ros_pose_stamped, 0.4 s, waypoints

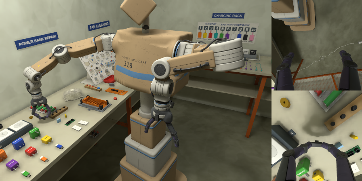R 437 -526 904, 0 0 -100, -86 52 0, 25, tips 0 -22 144, 0 20 145. L 314 277 1049, 1 0 -100, 0 100 0, 126, tips 0 75 146, 0 -74 147. Base. Camera 853 586 1587, -69 -56 -46, -61 79 -4
right_pose: {position: {x: 0.4373, y: -0.5256, z: 0.9039}, orientation: {x: -0.491, y: 0.871, z: 0.000, w: 0.001}}
right_gripper: {position: 0.0250}
right_thumb: {thumb_x: 0.0000, thumb_y: -0.0216, thumb_z: 0.1445}
right_index: {index_x: 0.0000, index_y: 0.0200, index_z: 0.1451}
left_pose: {position: {x: 0.3143, y: 0.2770, z: 1.0490}, orientation: {x: 0.001, y: 1.000, z: -0.001, w: 0.003}}
left_gripper: {position: 0.1261}
left_thumb: {thumb_x: 0.0000, thumb_y: 0.0746, thumb_z: 0.1460}
left_index: {index_x: 0.0000, index_y: -0.0740, index_z: 0.1466}
base: {forward: 0.0000, left: 0.0000, turn_left: 0.000}

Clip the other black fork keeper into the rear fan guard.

right_pose: {position: {x: 0.4233, y: -0.4888, z: 1.0477}, orientation: {x: -0.598, y: 0.802, z: 0.002, w: -0.002}}
right_gripper: {position: 0.0105}
right_thumb: {thumb_x: 0.0000, thumb_y: 0.0078, thumb_z: 0.1307}
right_index: {index_x: 0.0000, index_y: -0.0211, index_z: 0.1212}
left_pose: {position: {x: 0.3145, y: 0.2769, z: 1.0490}, orientation: {x: 0.001, y: 1.000, z: -0.001, w: 0.002}}
base: {forward: 0.0001, left: 0.0000, turn_left: 0.000}
